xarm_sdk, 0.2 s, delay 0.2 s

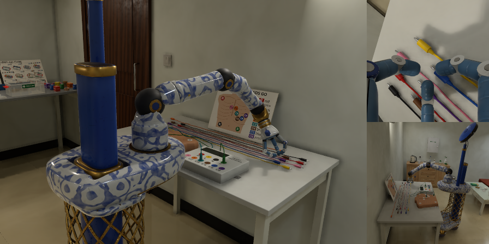R 659 -239 53, -1 -58 -82, 2 82 -58, 23, tips 0 -20 133, 17 10 133, -17 9 133. Base. Camera -685 -889 614, 69 66 -28, 70 -72 3
arm.set_servo_cartesian([659.3, -238.8, 52.8, -144.8, 0.2, 178.7])
arm.set_gripper_position(140)
arm.move_thumb(0.0, -19.6, 132.5)
arm.move_index(17.3, 9.8, 132.7)
arm.move_middle(-17.3, 9.5, 132.7)
base.move(0.0, 0.0, 0.0)

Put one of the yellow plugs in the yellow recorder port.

arm.set_servo_cartesian([658.5, -248.4, 47.0, -144.4, 0.0, 178.6])
arm.set_gripper_position(143)
arm.move_thumb(0.0, -20.1, 132.4)
arm.move_index(17.2, 9.7, 132.7)
arm.move_middle(-17.5, 9.6, 132.9)
base.move(0.0, 0.1, 0.0)
